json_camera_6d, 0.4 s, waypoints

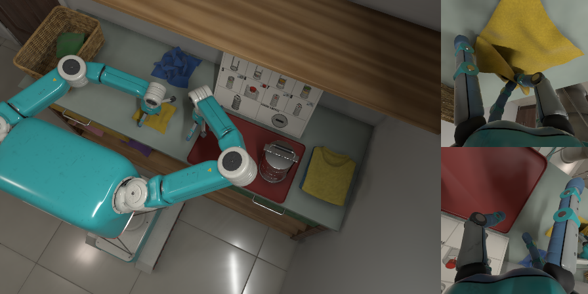R -60 -90 1286, 1 34 94, -72 -65 24, 44, tips 0 -29 123, 92 0 112, 0 29 124, -93 0 111. L -305 -155 1414, -30 19 94, 84 51 17, 0, tips 0 8 121, 85 0 118, 0 -4 119, -76 0 122. Base. Camera 1330, 0 -34 -94
{"right": {"position": [-0.060, -0.090, 1.286], "rotation": [-0.691, 0.683, -0.238, -0.723, -0.647, 0.242], "gripper": 0.044, "thumb": [0.000, -0.029, 0.123], "index": [0.092, 0.000, 0.112], "middle": [0.000, 0.029, 0.124], "ring": [-0.093, 0.000, 0.111]}, "left": {"position": [-0.305, -0.155, 1.414], "rotation": [0.449, -0.838, 0.311, 0.841, 0.513, 0.169], "gripper": 0.000, "thumb": [0.000, 0.008, 0.121], "index": [0.085, 0.000, 0.118], "middle": [0.000, -0.004, 0.119], "ring": [-0.076, 0.000, 0.122]}, "base": [0.000, 0.000, 0.000]}

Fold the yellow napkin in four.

{"right": {"position": [-0.060, -0.090, 1.286], "rotation": [-0.691, 0.683, -0.238, -0.723, -0.647, 0.242], "gripper": 0.044, "thumb": [0.000, -0.029, 0.124], "index": [0.096, 0.000, 0.109], "middle": [0.000, 0.029, 0.124], "ring": [-0.095, 0.000, 0.109]}, "left": {"position": [-0.300, -0.150, 1.422], "rotation": [0.448, -0.840, 0.307, 0.836, 0.515, 0.189], "gripper": 0.000, "thumb": [0.000, -0.014, 0.104], "index": [0.086, 0.000, 0.117], "middle": [0.000, 0.023, 0.095], "ring": [-0.076, 0.000, 0.122]}, "base": [0.000, 0.000, 0.000]}
